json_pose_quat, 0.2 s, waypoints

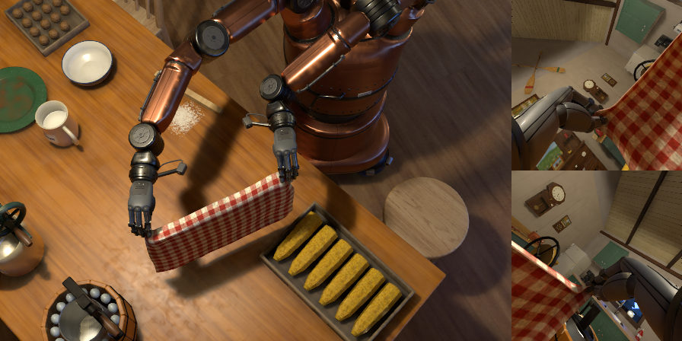R 722 -548 1105, 78 -2 -63, 63 -8 77, 0, tips 12 36 104, 18 41 105, 3 39 106, -11 38 102. L 596 -228 1096, 78 7 -63, -62 -5 -78, 0, tips 12 -33 105, 19 -43 106, 3 -40 106, -11 -39 102. Camera 1134 -296 2418, -39 0 -92, 3 100 -1
{"right": {"position": [0.722, -0.548, 1.105], "rotation": [0.297, 0.665, 0.611, 0.310], "gripper": 0.000, "thumb": [0.012, 0.036, 0.104], "index": [0.018, 0.041, 0.105], "middle": [0.003, 0.039, 0.106], "ring": [-0.011, 0.038, 0.102]}, "left": {"position": [0.596, -0.228, 1.096], "rotation": [0.321, -0.665, 0.609, -0.291], "gripper": 0.000, "thumb": [0.012, -0.033, 0.105], "index": [0.019, -0.043, 0.106], "middle": [0.003, -0.040, 0.106], "ring": [-0.011, -0.039, 0.102]}}

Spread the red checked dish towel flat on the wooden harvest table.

{"right": {"position": [0.702, -0.553, 1.080], "rotation": [0.278, 0.662, 0.623, 0.311], "thumb": [0.014, 0.047, 0.100], "index": [0.017, 0.034, 0.103], "middle": [0.004, 0.035, 0.104], "ring": [-0.011, 0.039, 0.102]}, "left": {"position": [0.591, -0.230, 1.071], "rotation": [0.310, -0.668, 0.614, -0.284], "thumb": [0.014, -0.046, 0.100], "index": [0.017, -0.035, 0.103], "middle": [0.004, -0.036, 0.104]}}
